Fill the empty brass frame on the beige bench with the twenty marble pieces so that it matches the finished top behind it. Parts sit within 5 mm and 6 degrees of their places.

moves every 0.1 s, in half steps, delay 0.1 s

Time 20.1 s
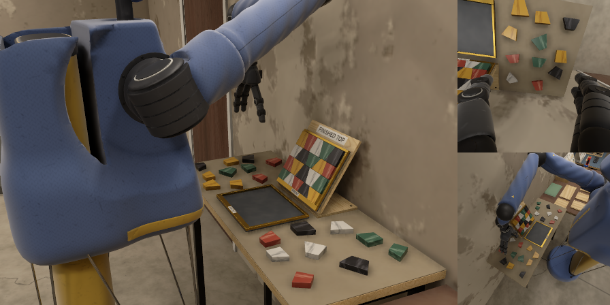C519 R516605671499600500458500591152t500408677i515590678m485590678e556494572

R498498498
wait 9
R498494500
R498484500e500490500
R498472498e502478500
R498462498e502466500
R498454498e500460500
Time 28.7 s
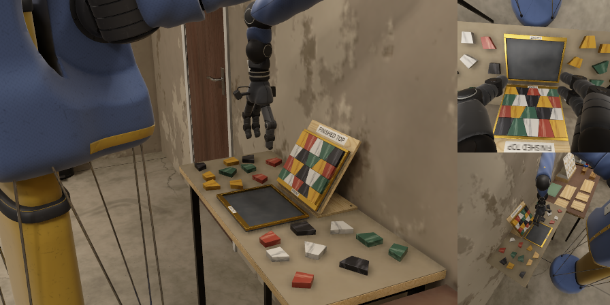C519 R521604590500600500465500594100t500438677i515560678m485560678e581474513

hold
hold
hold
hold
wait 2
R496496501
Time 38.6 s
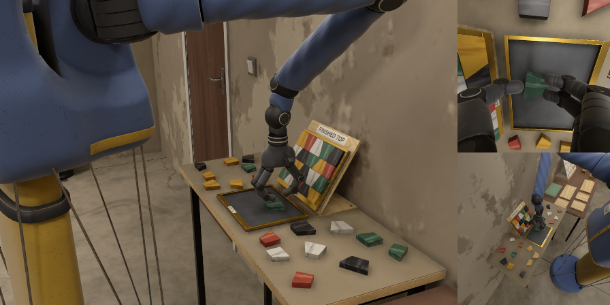C519 R533652582500600501406500466035t500471659i515528660m485528660e583496516

R485492515502512500500e503524486
R483496515502512500500e502530490
R487496516504510499500e503528486
R488508508504508499500
R493504505e503530476
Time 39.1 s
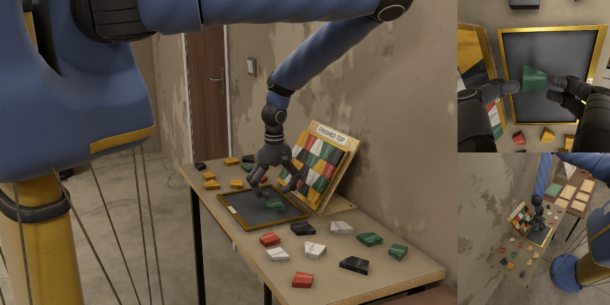C519 R530651586500600503403501475048t500464659i515534660m485534660e584502513

R496506501e502536472
R496508499500500498500e501538474
R498506502e502528478
hold
hold
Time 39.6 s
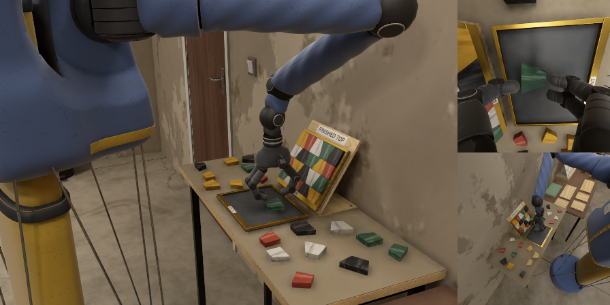C519 R530653586501600504403502476048t500464659i515534660m485534660e584509509

hold
hold
hold
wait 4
R498510500498500502500
R500522500496500501500
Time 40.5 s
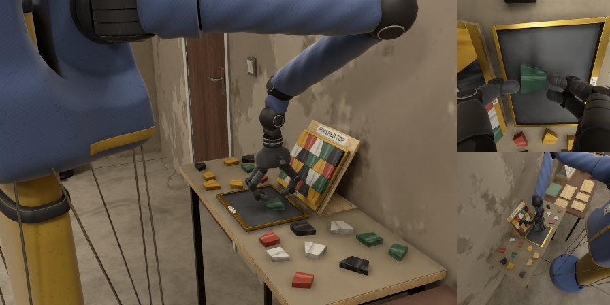C519 R530653586501600504403502476048t500464659i515534660m485534660e584510510

R500526500496500501500e500524502
R498522500t500504500i500496500m500496500e497530495
R496516499t500505500i500495500m500495500e498526491
R496508501t500504500i500495500e500516490
Ri500499500m500499500
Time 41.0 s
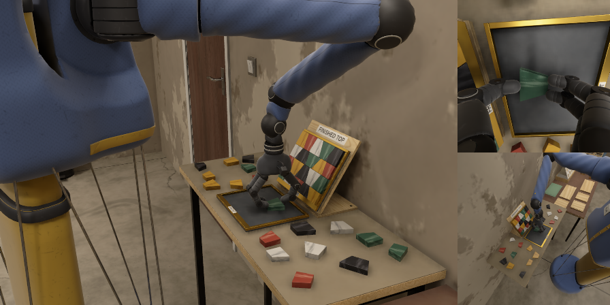C519 R530659586500600501403500476045t500465659i515533660m485533660e583515510

Rt500505498i500498499m500498499
Rt500508497i500496498m500496498
Rt500509497i500495498m500495498
hold
Ri500494499
hold
R496498501
R496492501
R496480501
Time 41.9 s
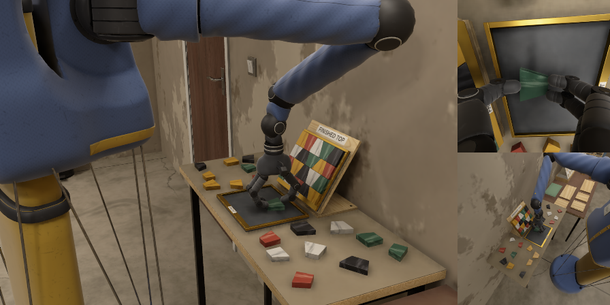C519 R530659586500600502403500476045t500466659i515533660m485533660e583515510

R498468500500498500500
R501464494500496500500
R508464489498492500500
R513470486498488500500
R515480487498488500500
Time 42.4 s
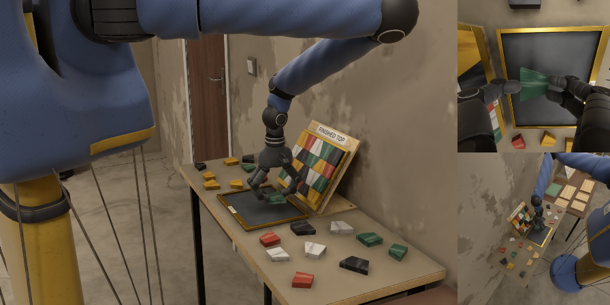C519 R532651584500600501404500471045t500466659i515533660m485533660e584510506

R513494488498490500500
R508502491498492500500
R501508496e501502494
R498508500e500504500
R498506500e501506494
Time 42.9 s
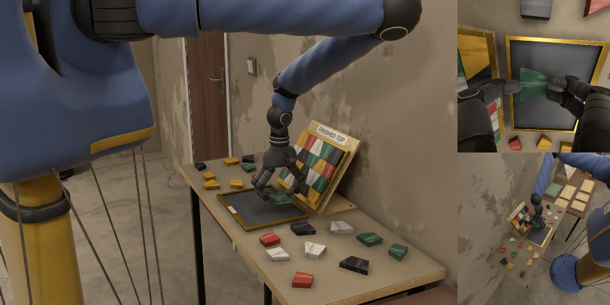C519 R534653582500600500406500465045t500466659i515533660m485533660e584509505

R498504500e499508496
Re501500494
hold
R496498501
hold
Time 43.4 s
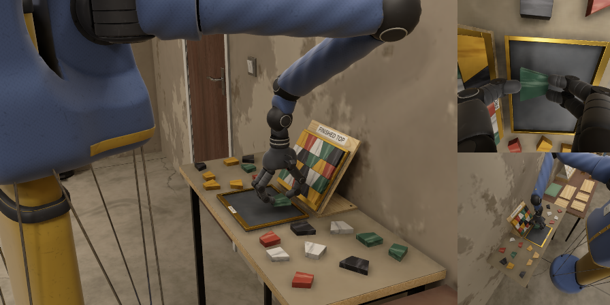C519 R534654582500600500406500465045t500466659i515533660m485533660e584510505

hold
hold
R498506500
R498518500
R498522500
R498518500
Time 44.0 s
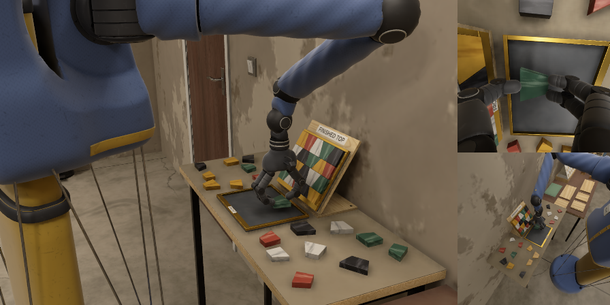C519 R534656582500600500406500465045t500466659i515533660m485533660e584512506

R498512500502498500500
R498506500
hold
hold
Rt500504498i500497499m500497499
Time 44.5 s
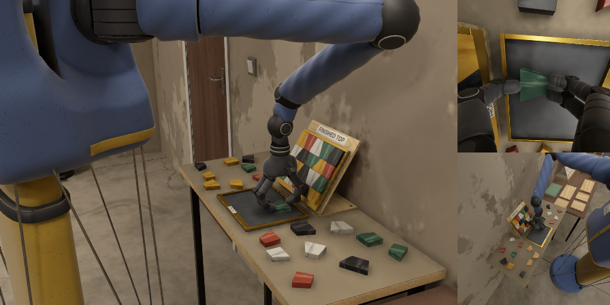C519 R534659582499600501406499465045t500466659i515533660m485533660e583514505

R496496501501500496500t500501500i500499500m500499500
R492494500505502485500t500498500i500502500m500502500
R490490500510502471500t500497500i500503503m500503503e498518510
R498490502513500466500t500497500e495534505
R507492504513500464500t500497501i500501501m500501501e496534511
R517494506510500469500e497524516
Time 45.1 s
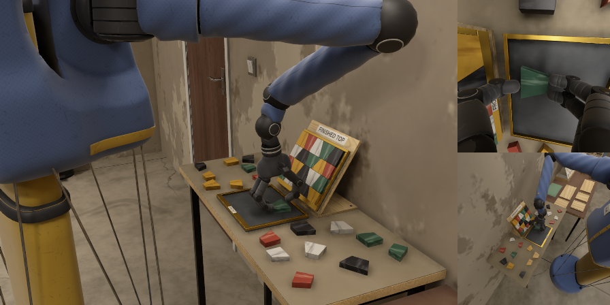C519 R535658583518598508408520466050t500464659i515536663m485536663e583519508

R519494508507500477500t500499501
R517496507
R511496506
R505496503500500498500
hold
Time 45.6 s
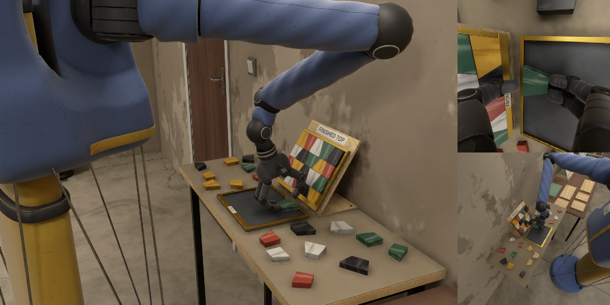C519 R540657584531594512412533467051t500462661i515535662m485535662e583520510

hold
hold
R484486497496500509500
R473476491494502521500t500502499
R480470488492510529500t500503499i500498500m500498500
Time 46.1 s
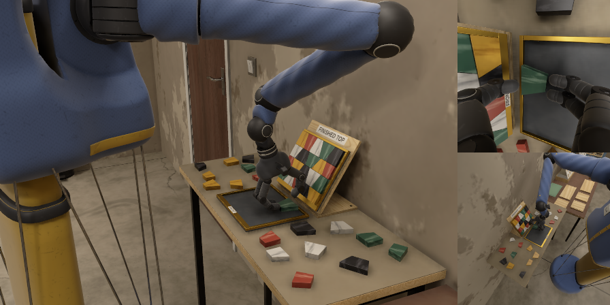C519 R537655584525596510409527467051t500463660i515535662m485535662e583518508

R494472489492520529500t500505498i500497499m500497499
R505476487494540529500t500500499i500499499m500499499e502474447
R508482479496560528500t500499499i500500498
R510488471498578522500i500501499m500501499
R511492466499592514500e493508435
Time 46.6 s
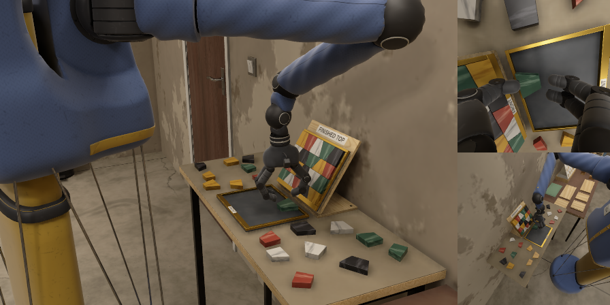C519 R538650578502600501400502509047t500464659i515534660m485534661e583513494

R511496464499598506500e493508444
R509498465500596502500e492508447
R509498465500596502500e491508443
R509496465500596500500e491506445
R509496465500596500500e488508447
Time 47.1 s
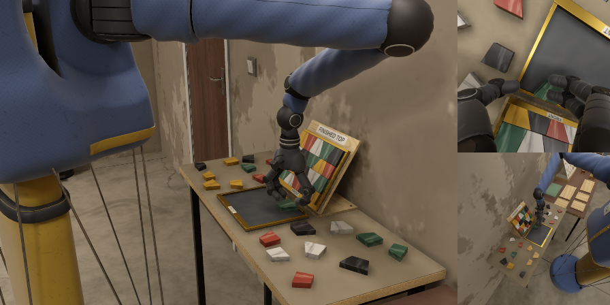C519 R541650569499600501445499584048t500464658i515534660m485534660e581515481

R509498465500598500500e488506449
R508500463500598500500
R507498465500596500500
R509496465500596500500e486502450
R509496465498596500500
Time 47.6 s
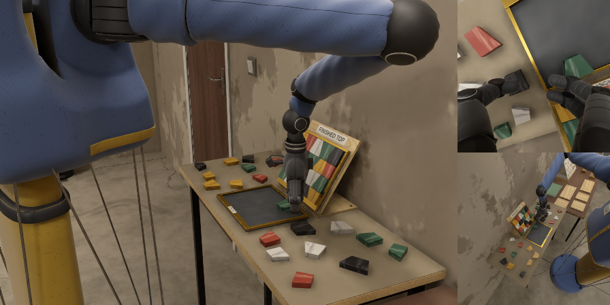C519 R544650559499600501532499595048t500464658i515534660m485534660e578516468

R509498463498596500500
R509500465500594500500
R508500469500582500500e485500454
R505500476500566500500e488498467
R503506486500544500500e492502480
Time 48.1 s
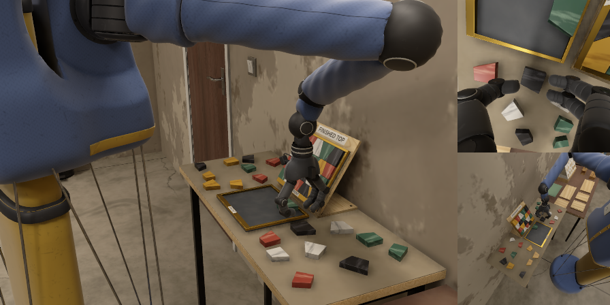C519 R547650551499600501590500545048t500464658i515534660m485534660e574517457

R502510492500526500500
R499512496500512500500
R496510497500504498500
R496508499
R498506500500500500500
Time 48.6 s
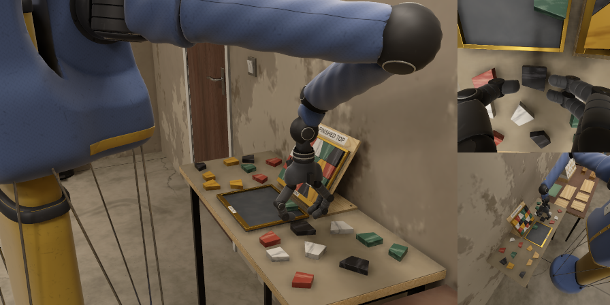C519 R547654549500600501594500533048t500464658i515534660m485534660e574519456

hold
hold
hold
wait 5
R496512501
R495526503
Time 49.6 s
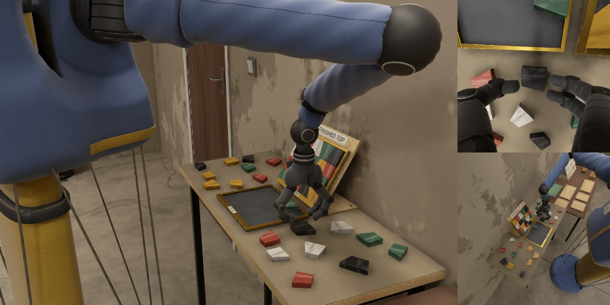C519 R547655549499600501594500533048t500464658i515534660m485534660e574519456

R498530502498500498500
R498524502t500504500i500496500m500496500
R498514502i500495500m500495500
R496508499t500504500i500495500m500495500
Rt500504499i500499499m500499499
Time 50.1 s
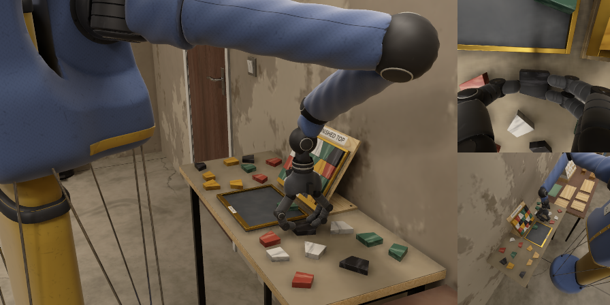C519 R547661550500600500594500533045t500465659i515532660m485532660e574523459

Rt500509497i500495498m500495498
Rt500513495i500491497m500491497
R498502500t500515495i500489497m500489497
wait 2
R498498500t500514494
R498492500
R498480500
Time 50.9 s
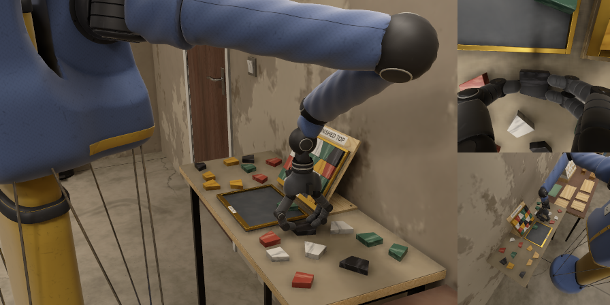C519 R547661549500600500594500533044t500466659i515533660m485533660e574523458

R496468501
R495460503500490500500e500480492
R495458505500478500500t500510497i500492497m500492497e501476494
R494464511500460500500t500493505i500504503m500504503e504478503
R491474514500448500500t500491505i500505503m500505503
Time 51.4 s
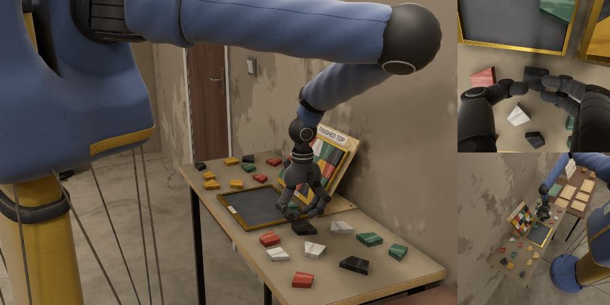C519 R547652550500600501588499548020t500480655i515522657m485522657e574518458

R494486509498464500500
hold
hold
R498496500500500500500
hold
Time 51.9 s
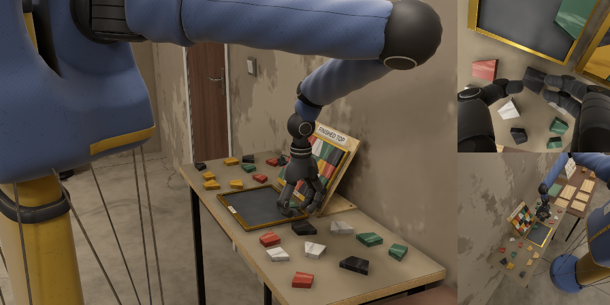C519 R546651551500600500579500561034t500471658i515527660m485527660e575517459

hold
R496498501
hold
Rt500499500i500502500m500502500
R500498498500510500500t500493500i500507500m500507500
R503498496500520500500
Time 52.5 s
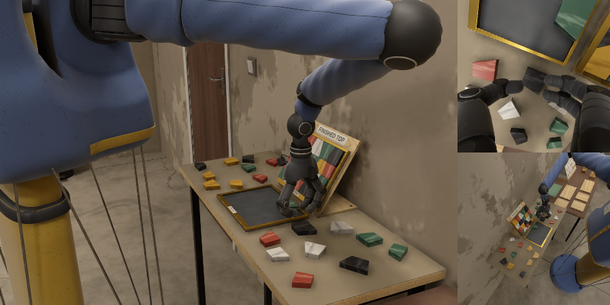C519 R546651552500600500579500561035t500470658i515528660m485528660e575517459

R504498493502532500500
R504496491502540500500t500498500
R504500493500534500500m500501500
R501506496498524500500
R500510498500512500500
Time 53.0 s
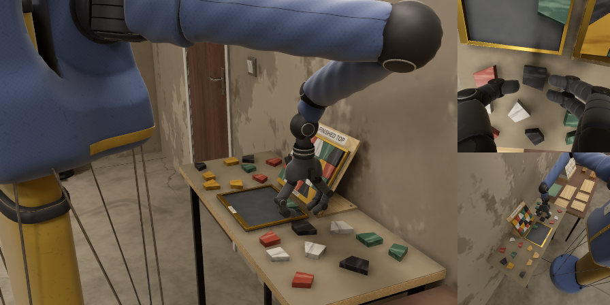C519 R548651550500600501593500536048t500464658i515534660m485534660e574518456

R498512500500504498500
R498510500
R496506501500500500500
R498502500e500494500
R498500500e500494500
